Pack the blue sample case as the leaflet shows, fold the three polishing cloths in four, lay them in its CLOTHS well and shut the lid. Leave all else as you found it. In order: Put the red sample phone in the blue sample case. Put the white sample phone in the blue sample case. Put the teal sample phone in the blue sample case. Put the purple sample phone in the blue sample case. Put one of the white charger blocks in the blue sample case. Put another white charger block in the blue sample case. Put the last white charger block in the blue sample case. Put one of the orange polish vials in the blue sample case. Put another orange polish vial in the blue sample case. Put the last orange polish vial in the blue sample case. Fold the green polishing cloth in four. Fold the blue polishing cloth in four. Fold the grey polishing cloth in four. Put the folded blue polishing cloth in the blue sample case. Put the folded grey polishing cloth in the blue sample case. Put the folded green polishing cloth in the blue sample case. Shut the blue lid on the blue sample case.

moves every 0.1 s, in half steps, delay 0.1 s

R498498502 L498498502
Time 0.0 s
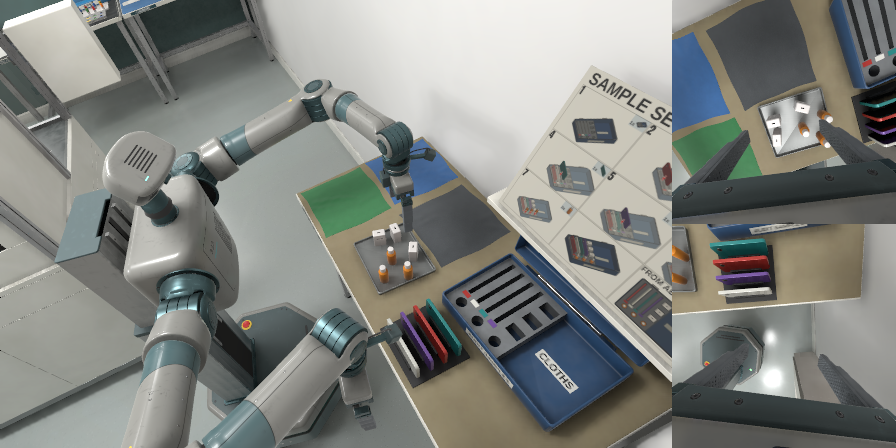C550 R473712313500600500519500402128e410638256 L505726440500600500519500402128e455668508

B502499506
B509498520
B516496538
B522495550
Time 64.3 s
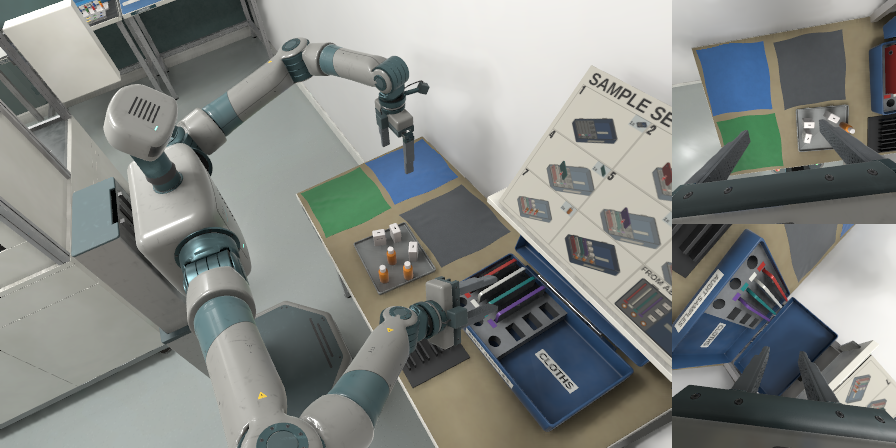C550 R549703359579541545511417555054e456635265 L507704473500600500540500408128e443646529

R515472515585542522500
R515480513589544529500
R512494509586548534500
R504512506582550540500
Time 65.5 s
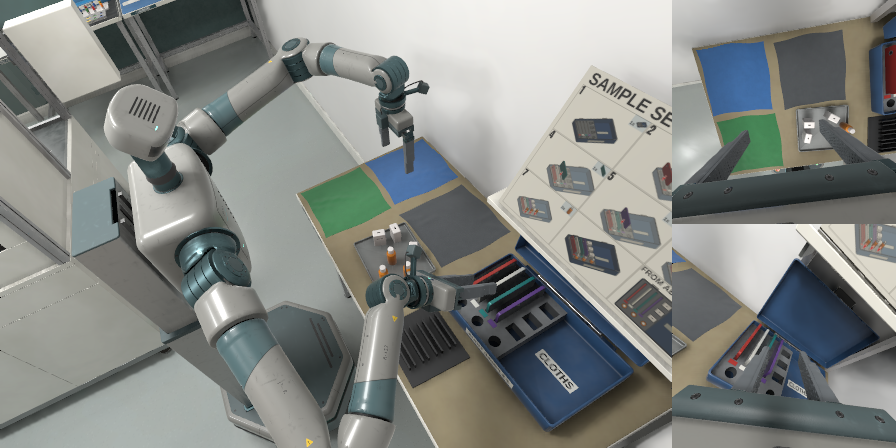C550 R545714370579554531556458429054e465683268 L508704473500600500540500408128e443646529

R445528563526518541500e551542551
R443522559522514537500e548532550
R445516555516512533500e546528548
R449512549512510531500e544520546
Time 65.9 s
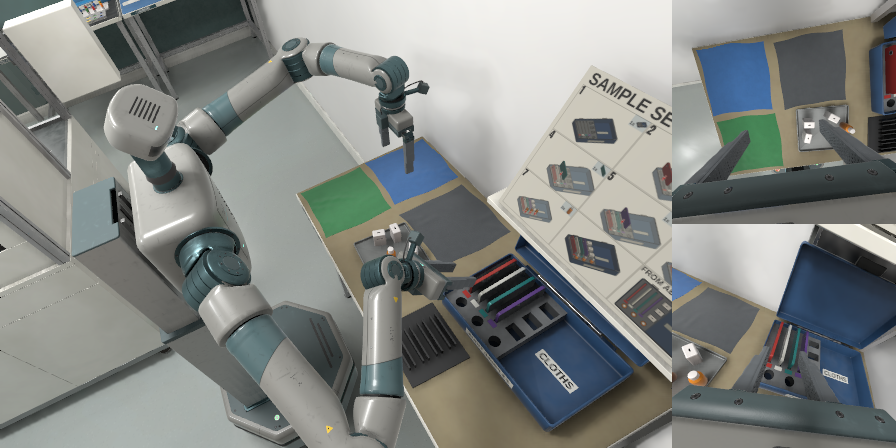C550 R535720382566567532555486417054e475692278 L507704473500600500540500408128e443646529

R454508544509508526500e540514542
R458506536507506522500e532512538
R465504528505504516500e524510531
R473502521503504512500e521506525
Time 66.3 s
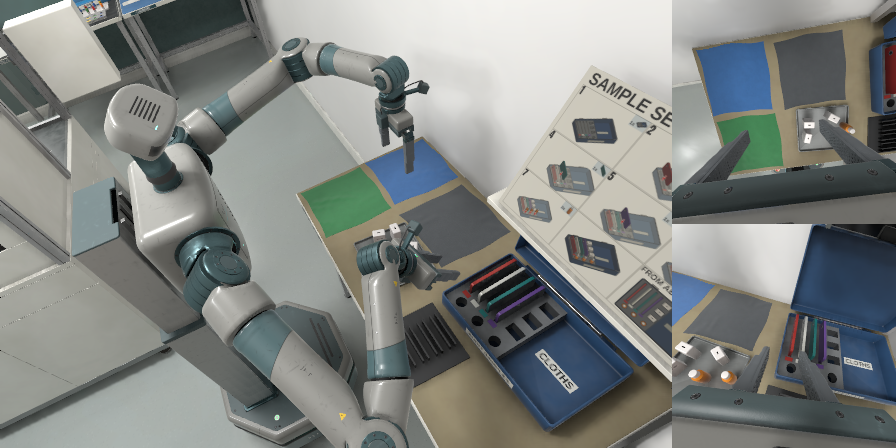C550 R528721388559574533552497415054e479693284 L508703473500600500540500408128e443645529

R479500515502502508500
hold
hold
R496498502500500502500
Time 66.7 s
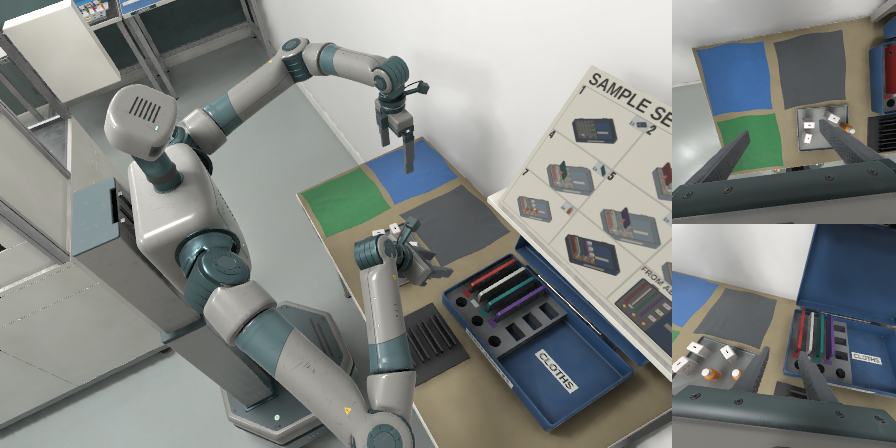C550 R526722390556576533551500414054e482694287 L507704473500600500540500408128e443646529

hold
hold
hold
R495500510500504500500
R491504518500510500500
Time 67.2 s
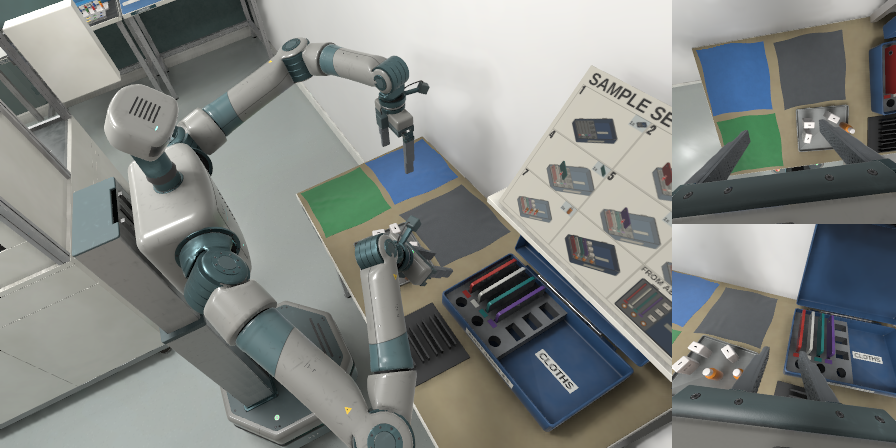C550 R525722390555577533551500414054e482694287 L507704473500600500540500408128e443645529

R486510531500516500500
R484516543500524500500
R479520557500530498500
R475524567498536500500
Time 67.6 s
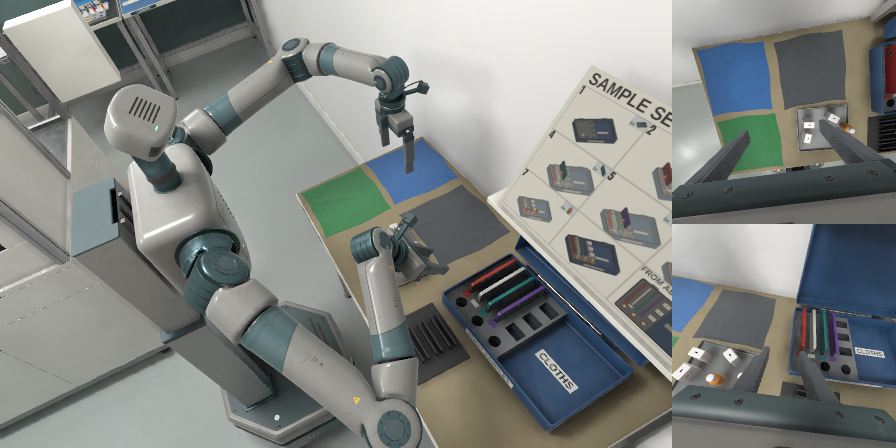C550 R524724394557577529544501410054e487700295 L507703473500600500540500408128e443646529

R472526571498538500500e556548651
R472524573500540500500e559514645
R472522569500538498500e568456626
R473520565500534498500e572412612
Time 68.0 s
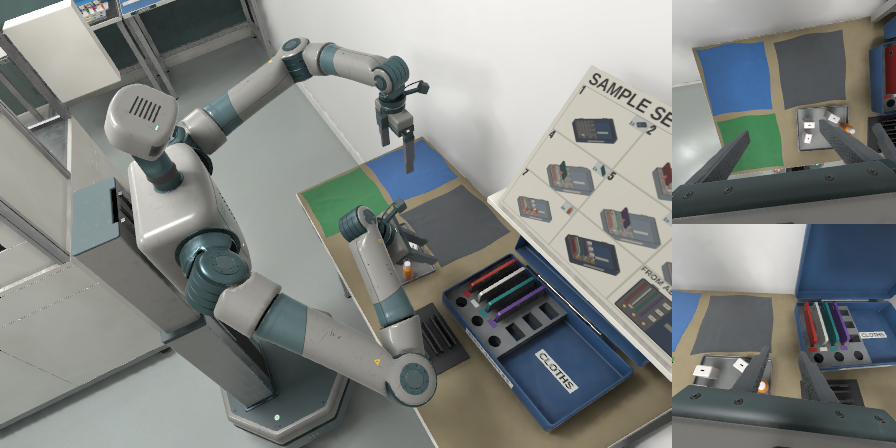C550 R520728406562577515524500403054e496708319 L508704473500600500540500408128e443645529

R475522561498532500500e573382610
R475524561500534502500e560380623
R475526563500538502500e547390635
R473526565500538500500e531410642
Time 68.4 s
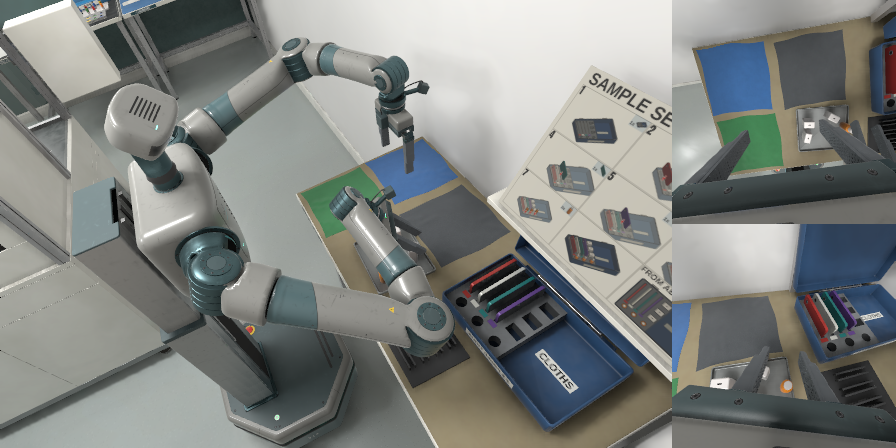C550 R516733417565576502503500400054e508692340 L507704473500600500540500408128e443645529

R479534555500534500500e516436621
R488544537500524502500e506462580
R499548518e500478544
R506544506e501486514
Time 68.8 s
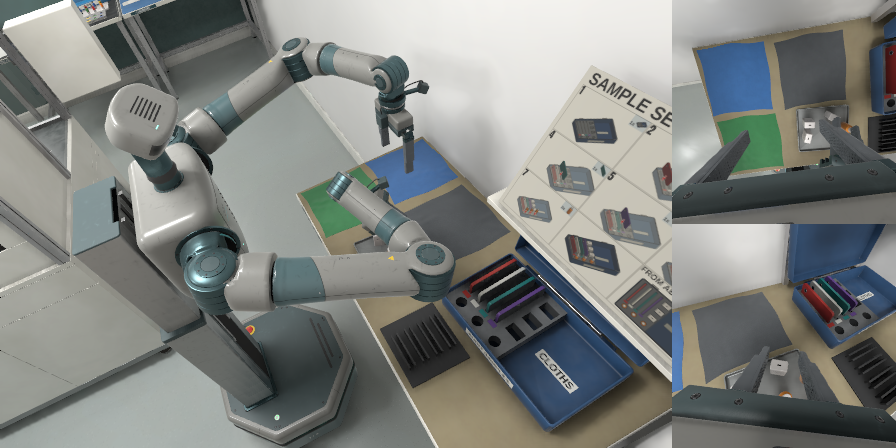C550 R513739427564576489483500401054e512680362 L507704474500600500540500408128e443645528

R506532500e502490500
hold
R500504500500500500500
hold
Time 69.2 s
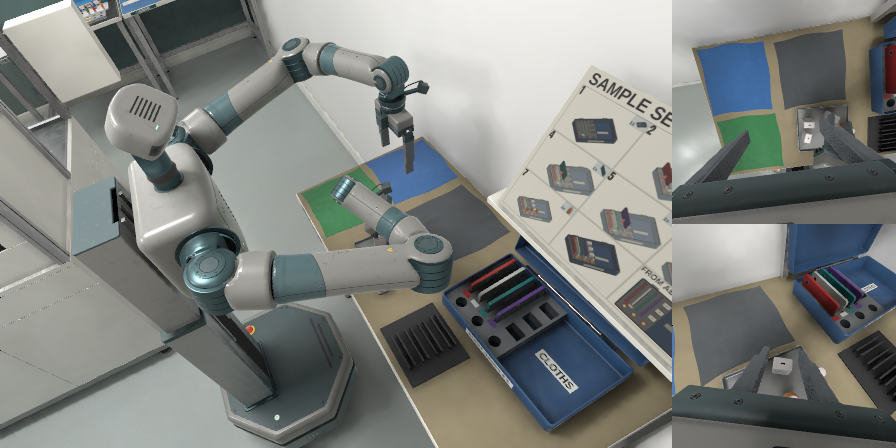C550 R514745427563577488481500402054e512677364 L507704473500600500540500408128e443645529

hold
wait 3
R498500498
hold
hold
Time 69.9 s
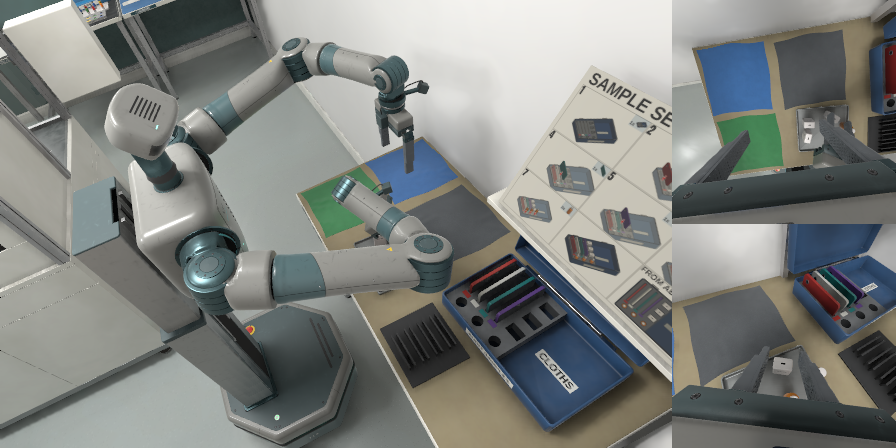C550 R514745428563577487481500402054e512678364 L507704473500600500540500408128e443645529

hold
R498502498e500496502
R498506498e502488502
R498514498e502488504
R498520496e502488504
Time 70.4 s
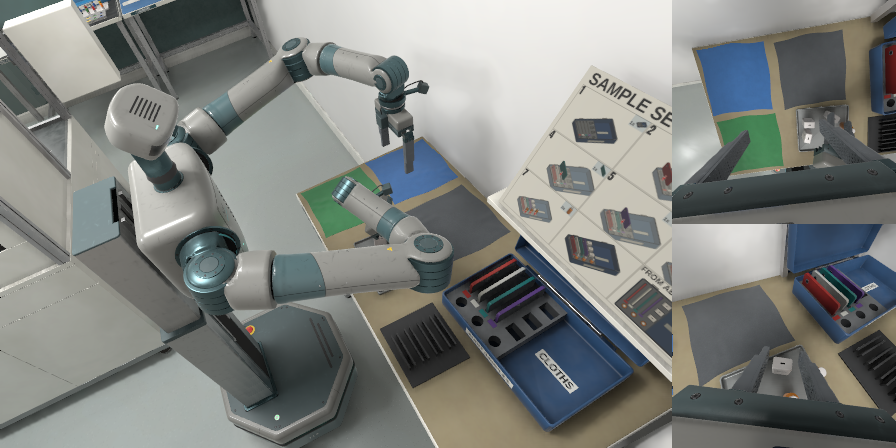C550 R514746427563577487481500402054e512676364 L507704473500600500540500408128e443645529

R498528496e502486508
R500532498e501484512
R498532498e499494512
R498530498e500502506
